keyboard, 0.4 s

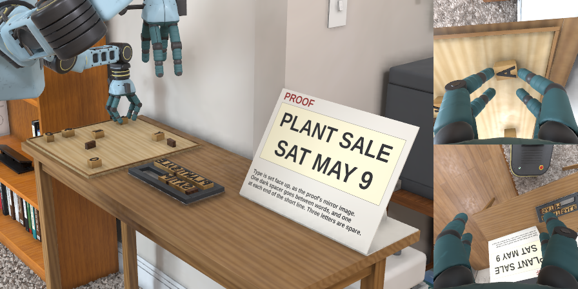R -112 310 1337, 0 100 0, -30 0 95, 112, tips 19 -66 131, 19 66 131, -19 66 131, -19 -66 131. L -315 700 2199, 4 100 -6, 82 0 58, 34, tips 19 25 131, 19 -25 131, -19 -25 131, -19 26 131. Base. Camera 736, 0 34 94, 100 0 0

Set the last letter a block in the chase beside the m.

L> x19 thumb 0 -6 -1 index 0 11 -4 middle 0 10 -3 ring 0 -10 -3
